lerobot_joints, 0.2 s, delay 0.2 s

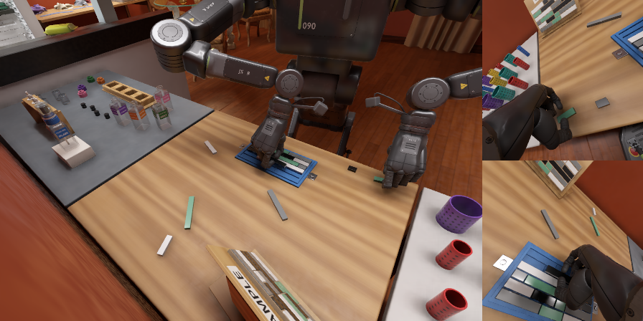R joints 77 20 -111 121 42 -91 124, 326 -40 19, -17 3 -98, 95 -26 -18, 3, tips 17 33 107, 19 58 108, 7 44 65, -10 41 57, -22 41 52. L joints 69 73 -116 141 14 -66 92, 271 252 11, -13 0 -99, -99 -1 13, 10, tips 18 -29 107, 18 -65 108, 6 -44 74, -10 -40 66, -21 -39 60. Torso joints 299. Base. Camera 809 127 490, -64 -37 -67, -45 89 -6
{"right_j1.pos": 77.4, "right_j2.pos": 20.3, "right_j3.pos": -110.8, "right_j4.pos": 121.0, "right_j5.pos": 41.9, "right_j6.pos": -91.3, "right_j7.pos": 123.8, "right_grip.pos": 3, "right_thumb_x.pos": 17.5, "right_thumb_y.pos": 33.2, "right_thumb_z.pos": 106.6, "right_index_x.pos": 18.7, "right_index_y.pos": 57.7, "right_index_z.pos": 107.9, "right_middle_x.pos": 6.7, "right_middle_y.pos": 44.5, "right_middle_z.pos": 64.6, "right_ring_x.pos": -10.3, "right_ring_y.pos": 41.4, "right_ring_z.pos": 57.3, "right_little_x.pos": -21.7, "right_little_y.pos": 41.4, "right_little_z.pos": 51.9, "left_j1.pos": 69.3, "left_j2.pos": 72.7, "left_j3.pos": -115.8, "left_j4.pos": 140.5, "left_j5.pos": 14.1, "left_j6.pos": -65.6, "left_j7.pos": 92.3, "left_grip.pos": 10, "left_thumb_x.pos": 17.8, "left_thumb_y.pos": -29.4, "left_thumb_z.pos": 106.5, "left_index_x.pos": 18.1, "left_index_y.pos": -64.8, "left_index_z.pos": 107.8, "left_middle_x.pos": 6.4, "left_middle_y.pos": -43.5, "left_middle_z.pos": 73.9, "left_ring_x.pos": -10.1, "left_ring_y.pos": -40.2, "left_ring_z.pos": 65.9, "left_little_x.pos": -21.0, "left_little_y.pos": -38.7, "left_little_z.pos": 59.8, "t1.pos": 298.5, "forward.pos": 0.0, "left.pos": 0.0, "turn_left.pos": 0.0}

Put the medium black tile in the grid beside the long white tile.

{"right_j1.pos": 76.3, "right_j2.pos": 19.9, "right_j3.pos": -111.7, "right_j4.pos": 120.6, "right_j5.pos": 39.7, "right_j6.pos": -91.6, "right_j7.pos": 124.8, "right_grip.pos": 0, "right_thumb_x.pos": 17.5, "right_thumb_y.pos": 35.9, "right_thumb_z.pos": 105.0, "right_index_x.pos": 19.4, "right_index_y.pos": 53.7, "right_index_z.pos": 105.6, "right_middle_x.pos": 6.8, "right_middle_y.pos": 44.6, "right_middle_z.pos": 64.6, "right_ring_x.pos": -10.5, "right_ring_y.pos": 41.6, "right_ring_z.pos": 57.2, "right_little_x.pos": -21.0, "right_little_y.pos": 40.5, "right_little_z.pos": 52.4, "left_j1.pos": 67.9, "left_j2.pos": 71.8, "left_j3.pos": -116.0, "left_j4.pos": 139.0, "left_j5.pos": 12.4, "left_j6.pos": -65.0, "left_j7.pos": 93.3, "left_grip.pos": 10, "left_thumb_x.pos": 17.8, "left_thumb_y.pos": -29.8, "left_thumb_z.pos": 106.6, "left_index_x.pos": 18.1, "left_index_y.pos": -64.9, "left_index_z.pos": 107.8, "left_middle_x.pos": 6.4, "left_middle_y.pos": -43.6, "left_middle_z.pos": 73.3, "left_ring_x.pos": -10.2, "left_ring_y.pos": -40.2, "left_ring_z.pos": 65.8, "left_little_x.pos": -20.6, "left_little_y.pos": -38.6, "left_little_z.pos": 59.9, "t1.pos": 298.5, "forward.pos": -0.1, "left.pos": -0.1, "turn_left.pos": 0.0}
